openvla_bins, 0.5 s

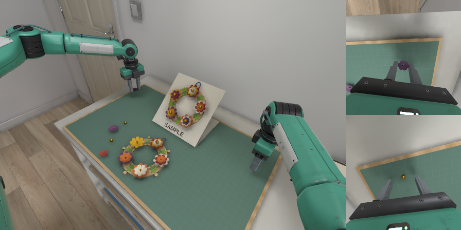R 301 159 624, -1 76 65, -69 47 -55, 64. L -202 -144 945, -1 76 65, 80 -39 46, 32. Base. Camera 574, 1 -76 -65

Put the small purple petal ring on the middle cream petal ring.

128 128 128 128 128 128 148 146 188 55 129 139 138 71 128 128 128
